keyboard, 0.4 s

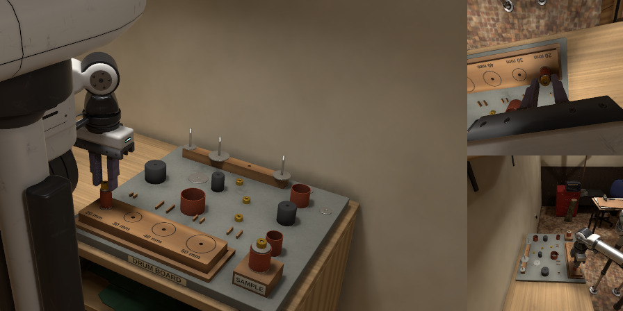R -219 540 900, 0 100 0, -91 -1 41, 26. Base. Camera 1455, 3 46 89, 100 -7 0

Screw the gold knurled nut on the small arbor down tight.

> q48
